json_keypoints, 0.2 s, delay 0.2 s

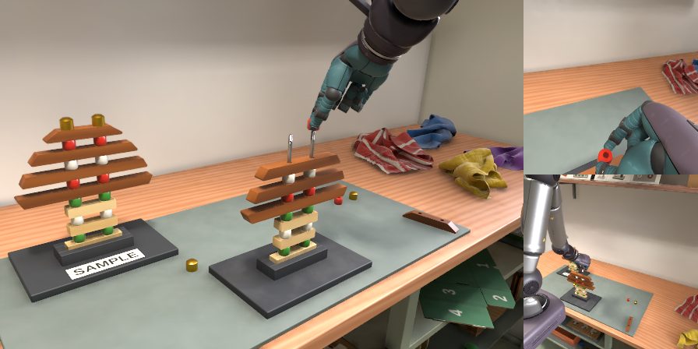R 465 59 257, 30 30 -91, 71 -71 0, 5, tips 16 33 124, 16 61 125, 7 45 63, -10 42 56, -22 42 51. Base. Camera 29 537 394, 71 -62 -33, -64 -77 4
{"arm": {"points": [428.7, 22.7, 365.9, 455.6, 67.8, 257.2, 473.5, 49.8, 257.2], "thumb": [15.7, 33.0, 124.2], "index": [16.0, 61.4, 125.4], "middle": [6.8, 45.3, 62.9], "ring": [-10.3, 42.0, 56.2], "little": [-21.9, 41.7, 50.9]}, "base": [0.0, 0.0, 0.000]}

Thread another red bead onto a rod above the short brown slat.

{"arm": {"points": [428.7, 22.5, 356.7, 457.6, 65.6, 248.0, 471.7, 51.4, 248.0], "thumb": [15.5, 42.2, 121.7], "index": [17.0, 51.9, 122.5], "middle": [6.7, 44.9, 62.8], "ring": [-10.1, 41.9, 56.2], "little": [-21.4, 41.4, 51.3]}, "base": [0.0, 0.2, 0.000]}
